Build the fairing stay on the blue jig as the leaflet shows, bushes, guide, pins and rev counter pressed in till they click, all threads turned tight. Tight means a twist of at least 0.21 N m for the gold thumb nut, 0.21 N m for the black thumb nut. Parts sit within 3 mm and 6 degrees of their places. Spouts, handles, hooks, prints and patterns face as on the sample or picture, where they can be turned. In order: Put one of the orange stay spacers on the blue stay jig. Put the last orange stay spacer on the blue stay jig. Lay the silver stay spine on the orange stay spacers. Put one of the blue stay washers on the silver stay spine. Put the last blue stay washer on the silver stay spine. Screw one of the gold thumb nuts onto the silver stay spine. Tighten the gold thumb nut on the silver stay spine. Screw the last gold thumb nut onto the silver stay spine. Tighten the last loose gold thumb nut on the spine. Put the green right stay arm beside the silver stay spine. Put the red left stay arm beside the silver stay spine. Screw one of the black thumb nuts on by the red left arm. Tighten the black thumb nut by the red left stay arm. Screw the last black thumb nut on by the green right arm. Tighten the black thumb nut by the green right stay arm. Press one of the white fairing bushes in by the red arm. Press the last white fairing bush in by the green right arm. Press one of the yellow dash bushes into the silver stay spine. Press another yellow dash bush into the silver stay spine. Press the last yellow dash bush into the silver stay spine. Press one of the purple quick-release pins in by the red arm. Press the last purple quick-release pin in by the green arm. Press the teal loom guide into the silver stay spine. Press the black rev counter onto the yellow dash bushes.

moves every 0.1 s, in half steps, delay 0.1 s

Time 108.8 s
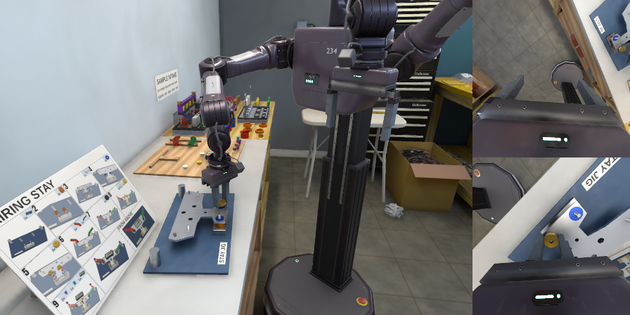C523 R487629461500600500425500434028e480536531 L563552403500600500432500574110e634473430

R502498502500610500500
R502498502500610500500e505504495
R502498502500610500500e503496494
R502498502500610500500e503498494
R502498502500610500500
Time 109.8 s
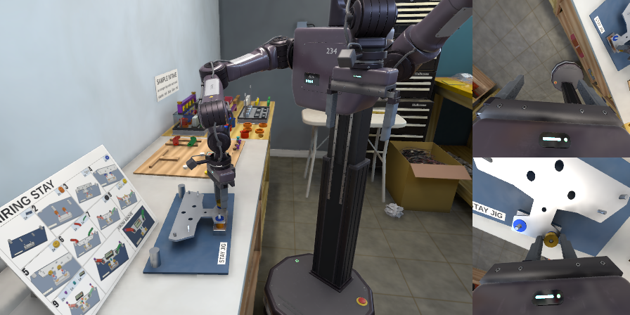C523 R487629461500600500457500590038e481540532 L563552403500600500432500574110e634473430

R500500502500500500500
R500500502
hold
hold
hold
R501498504498454500500
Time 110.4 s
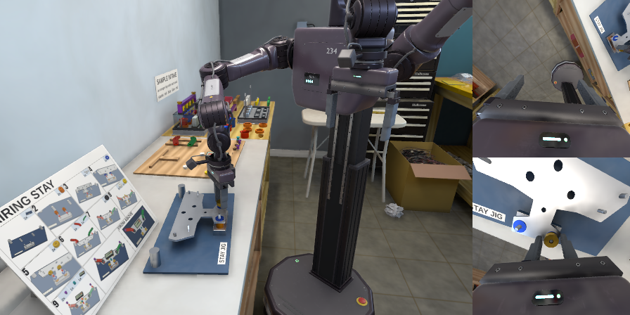C523 R487630461500600500458500591037e481540531 L563552403500600500432500574110e634473430

R501498504498408500500
R500498502500392500500e502476488
R500498502500390500500
R500498502500390500500
R501498504500390500500e502472486
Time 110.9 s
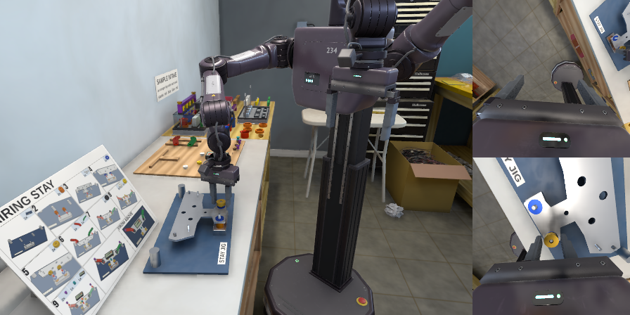C523 R487630461500600500404500527037e481536531 L563552403500600500432500574110e634473430

R502498502500390500500
R500498502500390500500
R502498502498390500500
R501498504498390500500e504470487
R499498504500390500500
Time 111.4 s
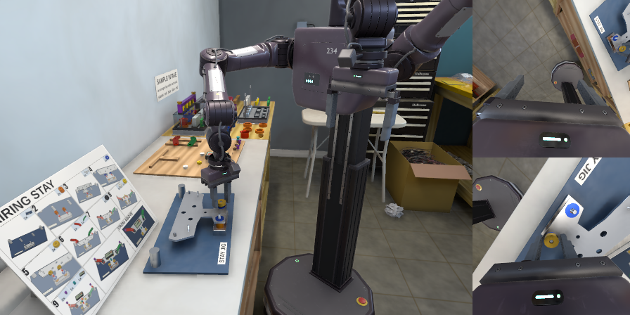C523 R487630461500600500429500430037e481529528 L563552403500600500432500574110e634473430

R500498502500390500500
R502498502500390500500
R501498504498390500500e511470486
R501498504498390500500e510480488
R499498504500390500500e508494489
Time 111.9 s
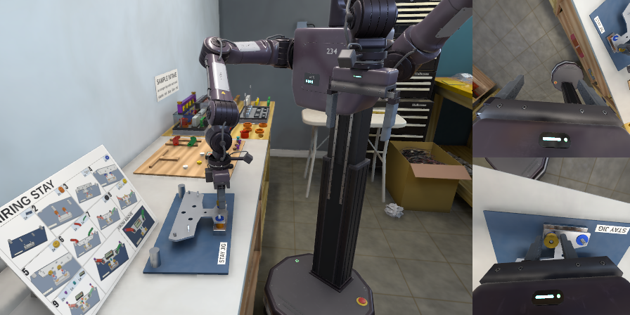C523 R487630461500600500525500403037e483520525 L563552403500600500432500574110e634473430

R499498504500390500500e503498494
R499500504498390500500e503502496
R502500502500392500500e503504494
R500498502500390500500e503502494
R502498502498390500500e503502496
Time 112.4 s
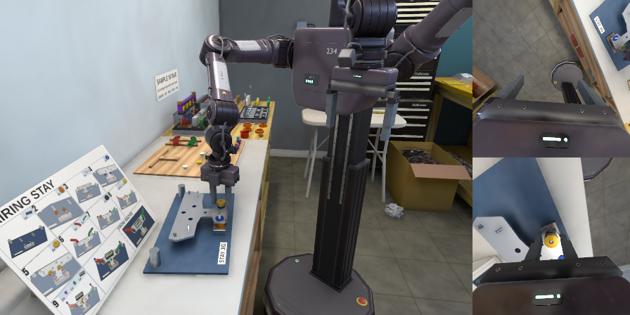C523 R487629461500600500596500473037e483518524 L563552403500600500432500574110e634473430

R501498504498390500500e500506500
R500498502500390500500e503504494
R499500504500390500500e503500494
R500498502500390500500e503500494
R502498502500396500463e500506498
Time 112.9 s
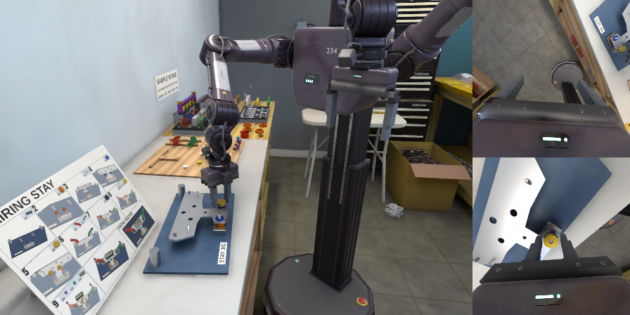C523 R487630461500600500572500570037e484518524 L563552403500600500432500574110e634473430

R502498502498430500500
R499500504500466500500
R499498504500494500500
R502498502500516500500
R501498504500556500500
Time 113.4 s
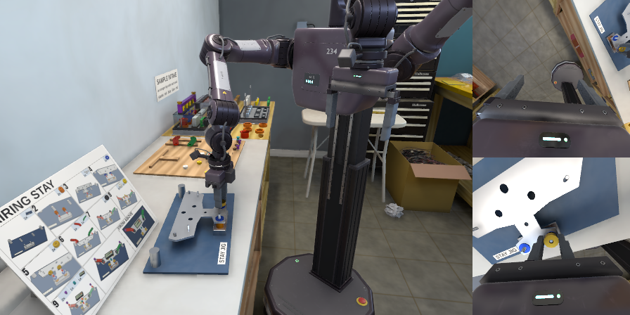C523 R487630461500600500538500593029e484518524 L563552403500600500432500574110e634473430

R501498504500592500500
R501498504500608500500
R501498504500610500500
R501498504500610500500
R501498504500610500500
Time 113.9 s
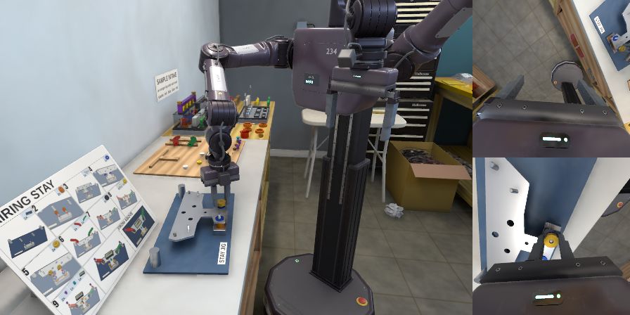C523 R487630461500600500596500529028e481525527 L563552403500600500432500574110e634473430

R501498504500610500500
R501498504500610500500
R501498504500610500500
R501498504500610500500
R501498504500610500500
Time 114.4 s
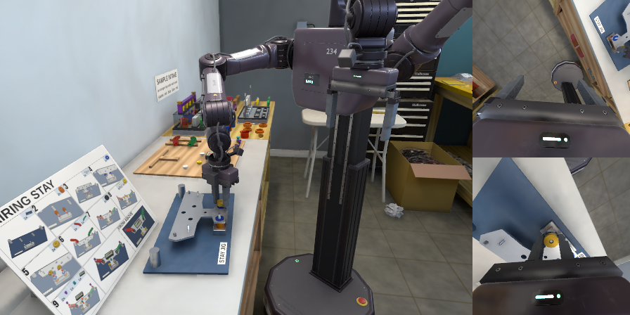C523 R487630461500600500573500432028e480533530 L563552403500600500432500574110e634473430

R501498504500610500500e504518499
R501498504500610500500e503502494
R501498504500610500500e503498492
R501498504500610500500e503502494
R501498504500610500500e503500494
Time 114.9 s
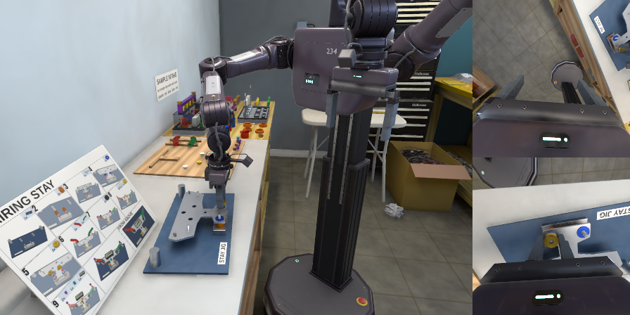C523 R487630461500600500478500402028e480536531 L563552403500600500432500574110e634473430

R501498504500610500500
R501498504500610500500e503498492
R501498504500610500500
R501498504500610500500e503498492
R501498504500610500500e503498492
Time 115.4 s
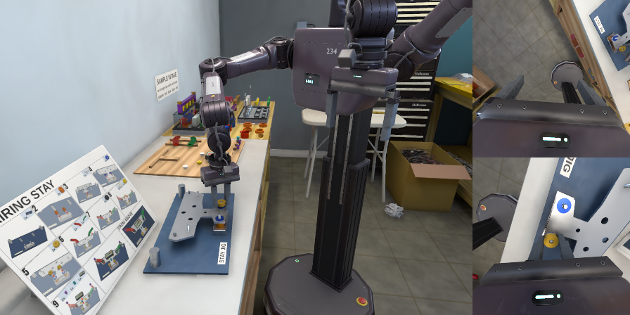C523 R487630461500600500405500470028e480537531 L563552403500600500432500574110e634473430

R501498504500610500500e503498494
R501498504500610500500
R501498504500610500500e503502494
R501498504500610500500
R501498504500602500510
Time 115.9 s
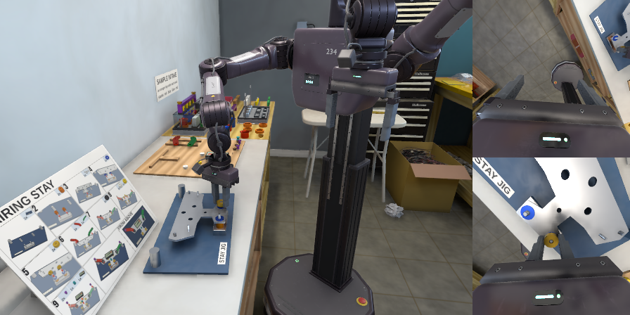C523 R487630461500600500426500567028e480537531 L563552403500600500432500574110e634473430

R501498504500564500509
R501498504500524500500
hold
hold
hold
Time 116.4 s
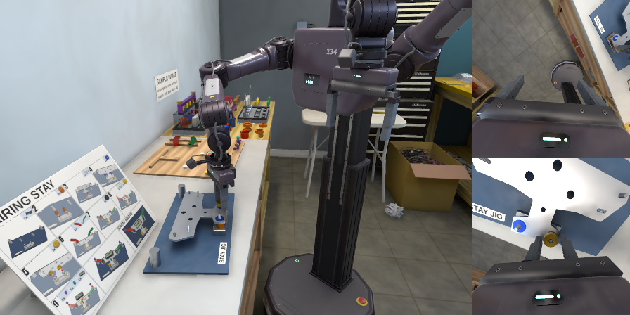C523 R487630461500600500458500591037e481540532 L563552403500600500432500574110e634473430

hold
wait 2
R502498502500454500500e503488492
R502498502500408500500
R502498502500392500500e502476490
R499500504500390500500
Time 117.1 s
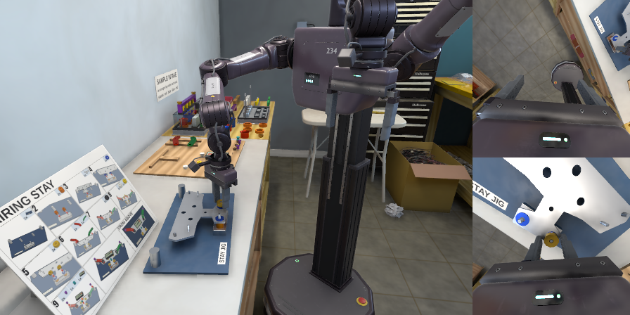C523 R487630461500600500430500571037e481537531 L563552403500600500432500574110e634473430

R499498504500388500500e502472488
R502498502500390498500
R502498502500390498500
R499498504498390500500e502472486
R499498504498390500500
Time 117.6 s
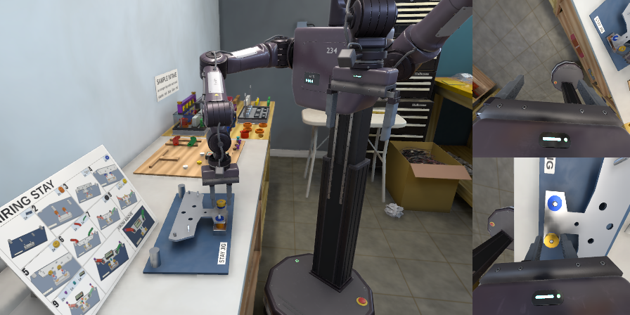C523 R487630461500600500403500475037e481531528 L563552403500600500432500574110e634473430

R501498504500390500500
R501498504500390500500
R502498502500392500500e509470481
R500498502498392500500
R500498502498390500500
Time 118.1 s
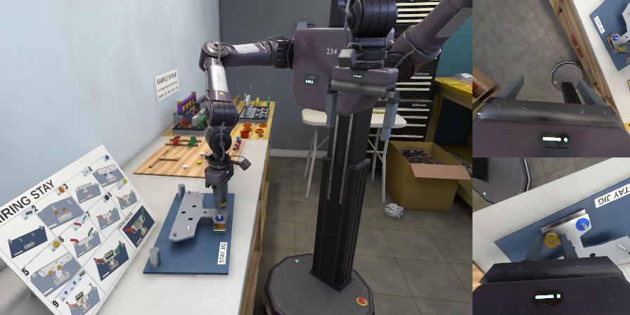C523 R487630461500600500473500404037e482522526 L563552403500600500432500574110e634473430

R499498504500390500500e506488491
R501498504500390500500e503500494
R502500502498390500500e500504498
R500500502498390500500e503504496
R499498504500390500500e505500493
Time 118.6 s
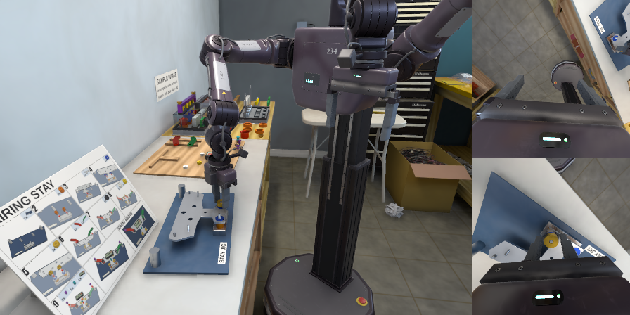C523 R487630461501600500570500429037e483519524 L563552403500600500432500574110e634473430

R501498504500390502500e505502493
R502498502498390500500e503506496
R501500504500390500500e500504498
R500498502500392500500e503500494
R500498502500390500500e503500494
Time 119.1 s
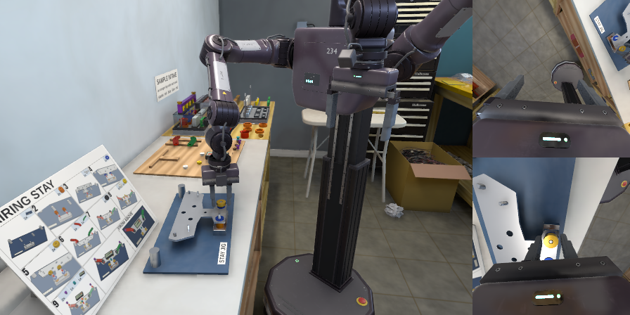C523 R487630461500600500597500525037e484518524 L563552403500600500432500574110e634473430

R500498502500390500500e500504498
R501500504500396500463
R501498504500430500500e505496493
R499498504500466500500
R499500504500494500500
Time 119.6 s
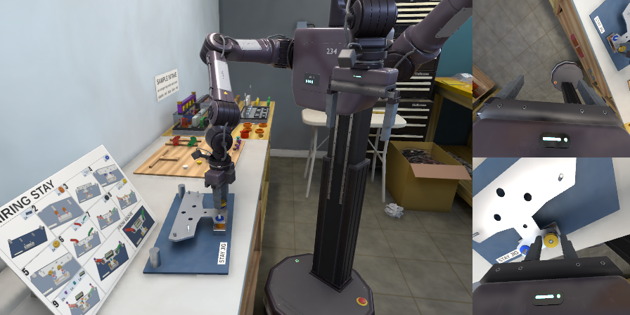C523 R487630461500600500539500592037e484517523 L563552403500600500432500574110e634473430

R501500504500516500500
R501500504500552500500
R501500504500584500500
R501500504500600500500
R501500504500602500500
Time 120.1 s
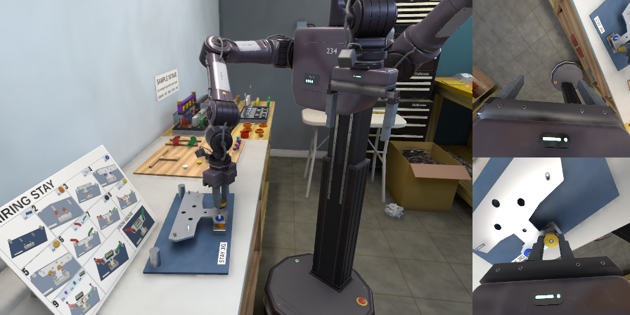C523 R487630461500600500566500575028e483520525 L563552403500600500432500574110e634473430

R501500504500602500500
R501500504498602500500
R501500504498602500500
R501500504500602500500
R501500504500600500500
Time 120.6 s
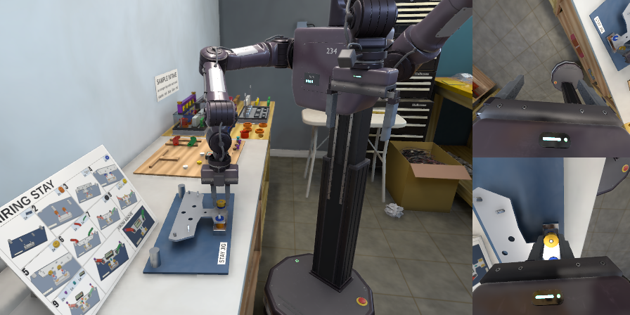C523 R487630461500600500599500488028e481528528 L563552403500600500432500574110e634473430

R501500504500600500500
R501500504500602500500
R501500504500602500500
R501500504500602500500e504520499
R501500504500602500500
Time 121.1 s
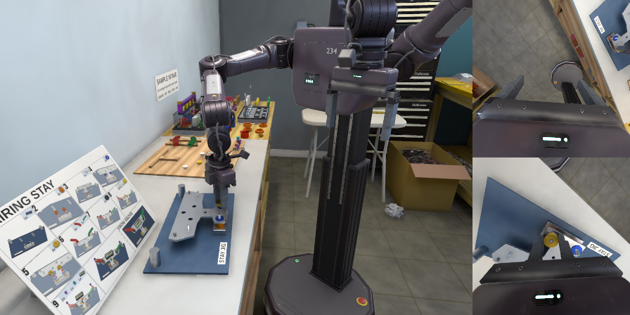C523 R487630461500600500547500412028e480535530 L563552403500600500432500574110e634473430

R501500504500600500500e503502496
R501500504500600500500
R501500504500602500500e503500494
R501500504500602500500e503498494
R501500504500602500500e503498494
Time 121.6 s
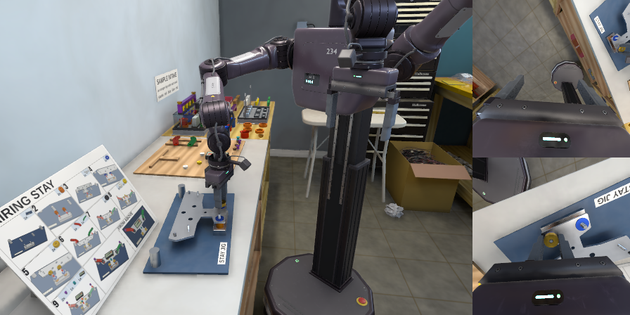C523 R487630461500600500454500411028e481537531 L563552403500600500432500574110e634473430

R501500504500600500500
R502500502500600500500e505504495
R502500502500600500500e505502495
R502500502500590500500e503496494
R502500502500576500500
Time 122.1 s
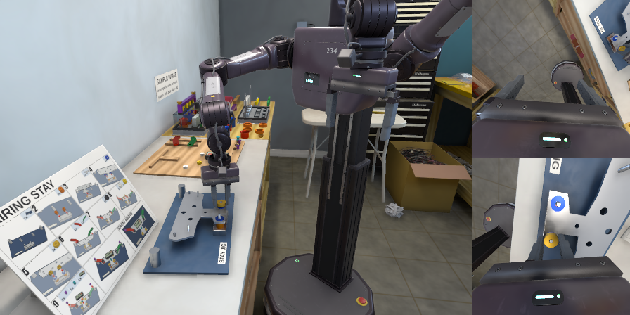C523 R487630461500600500401500486028e481537531 L563552403500600500432500574110e634473430

R502500502500564500500
R501500504500556500500e503500496
R501500504500548500500e501488492
R501500504500538500500
R500500502500524500500
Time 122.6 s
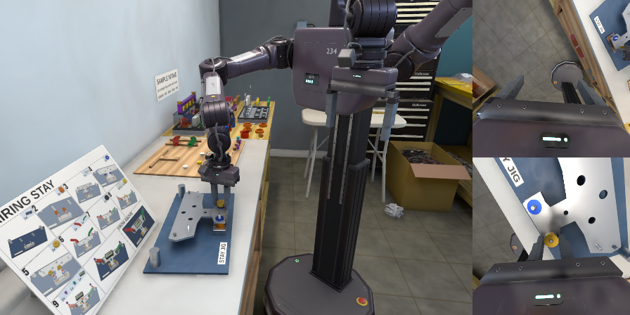C523 R487630461500600500409500542029e481537531 L563552403500600500432500574110e634473430

R500500502
hold
hold
R500500502498520500500
R500500502498540500500
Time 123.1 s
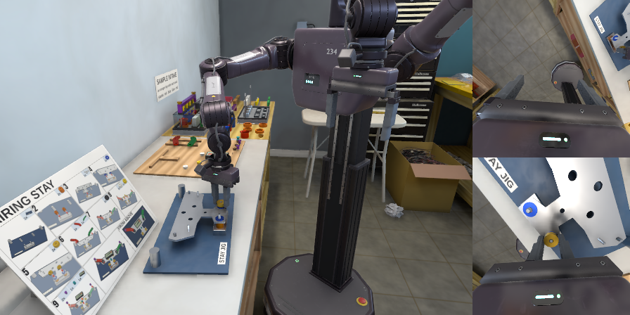C523 R487630461500600501414500551028e481537530 L563552403500600500432500574110e634473430

R500500502500544500500
R502500502500538500500
R501500504500530500500
R501500504500524500500
R501500504500516500500
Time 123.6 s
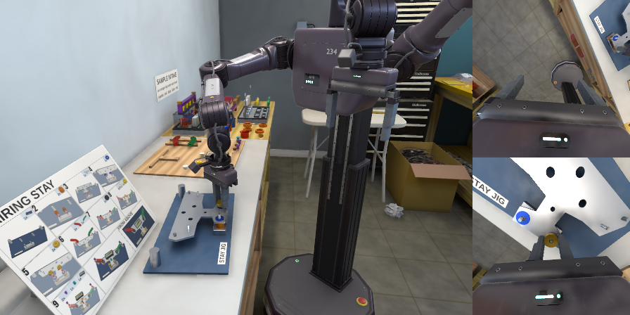C523 R487630461500600500435500576027e481539531 L563552403500600500432500574110e634473430

hold
hold
R499500504500504500512
hold
hold
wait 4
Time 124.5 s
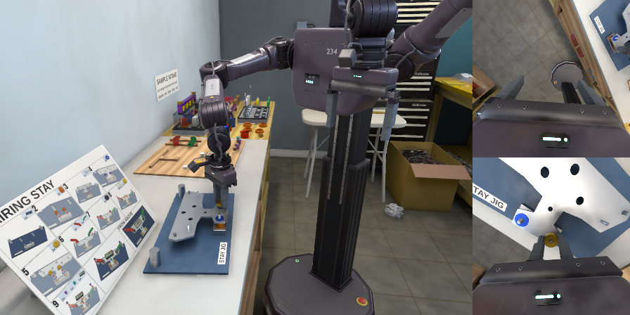C523 R487630461500600500439500579027e481540531 L563552403500600500432500574110e634473430

hold
R502498502
hold
R502494502
R502482502
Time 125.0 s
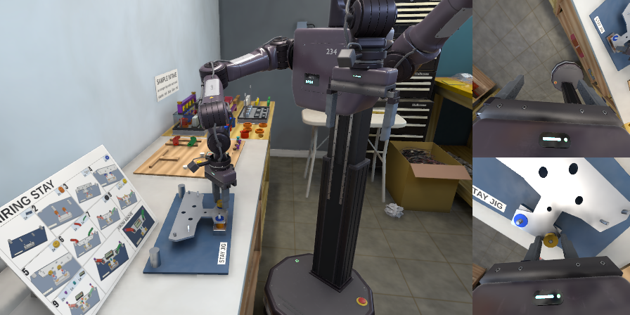C523 R487630461500600500440500580039e481540531 L563552403500600500432500574110e634473430

R501466506498500500503e494472501
R497450526498494500500e480446519
R495446552500488500500e473438540
R493468582500482500500e468452565
R494492603500478500500e469474584
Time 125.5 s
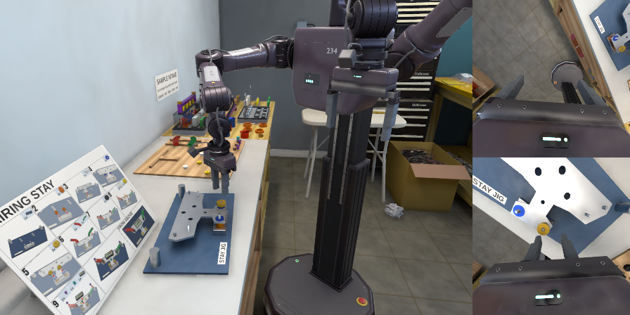C523 R486620468500600499435500576042e477530537 L563552403500600500432500574110e634473430

R492504610500476498500
R490504610500476498500
R491504608500474500500
R493506606502474500500
R493506606502476500500
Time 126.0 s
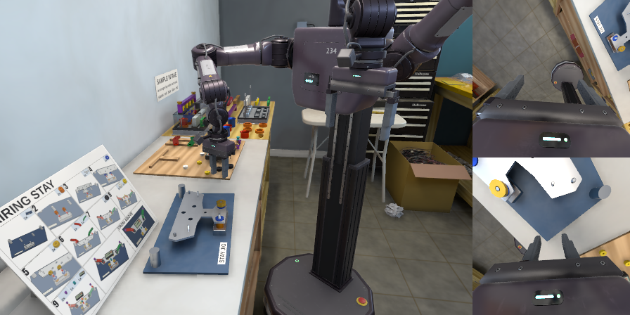C523 R484621498500600499419501559042e470526564 L563552404500600500432500574110e634473430

R493504608500476500500e511490597
R493504608500476500500
R491504606500476500500
R493506608502476500500
R493506608500476500500
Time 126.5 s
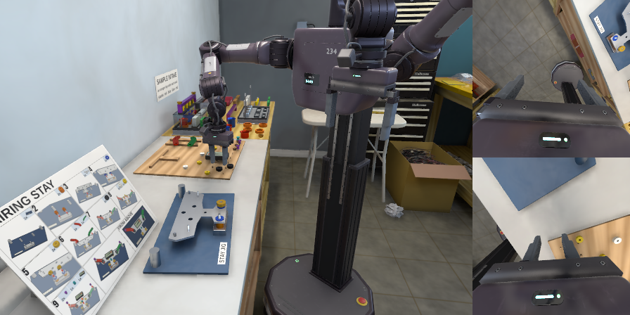C523 R481622527500600499408500539042e475525593 L563552404500600500432500574110e634473430

R493504606500474500500
R493504606502474500500
R495504607502476500500
R495504607500476500500
R497504605500474500500
